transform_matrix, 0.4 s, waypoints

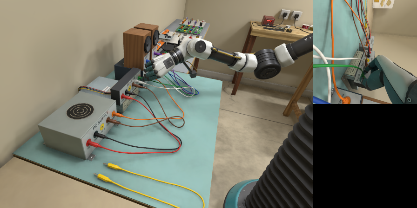R 677 -416 83, 72 -39 -57, 52 85 8, 0, tips 16 36 123, 16 55 125, 7 45 63, -10 43 56, -22 42 51. Base. Camera 806 275 464, -21 -78 -59, -97 22 6
matrix: -0.453 0.519 0.725 0.677 0.351 0.851 -0.391 -0.416 -0.820 0.077 -0.568 0.083; gripper: 0.000; thumb: 0.016 0.036 0.123; index: 0.016 0.055 0.125; middle: 0.007 0.045 0.063; ring: -0.010 0.043 0.056; little: -0.022 0.042 0.051
base: 0.000 0.000 0.000

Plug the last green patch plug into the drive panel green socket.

matrix: -0.447 0.522 0.727 0.682 0.347 0.850 -0.396 -0.420 -0.824 0.075 -0.561 0.083; thumb: 0.019 0.063 0.111; index: 0.022 0.026 0.110; middle: 0.006 0.045 0.063; ring: -0.011 0.043 0.056; little: -0.022 0.042 0.050
